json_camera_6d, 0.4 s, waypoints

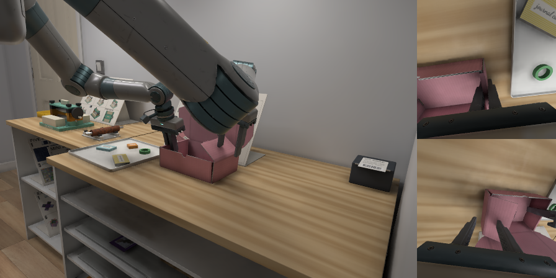R 68 29 930, -9 80 60, -76 -44 48, 59. L -133 71 1090, 12 88 45, -80 -18 57, 9. Base. Camera 375, 4 -96 -26
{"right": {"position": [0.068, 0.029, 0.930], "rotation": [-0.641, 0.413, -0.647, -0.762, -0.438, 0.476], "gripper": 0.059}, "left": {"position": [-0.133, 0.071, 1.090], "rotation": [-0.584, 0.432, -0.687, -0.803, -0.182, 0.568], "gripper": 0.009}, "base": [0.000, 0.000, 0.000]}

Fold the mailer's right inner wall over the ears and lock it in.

{"right": {"position": [0.044, 0.055, 0.954], "rotation": [-0.620, 0.416, -0.665, -0.785, -0.337, 0.521], "gripper": 0.065}, "left": {"position": [-0.133, 0.072, 1.091], "rotation": [-0.583, 0.431, -0.688, -0.804, -0.184, 0.566], "gripper": 0.006}, "base": [0.000, 0.000, 0.000]}
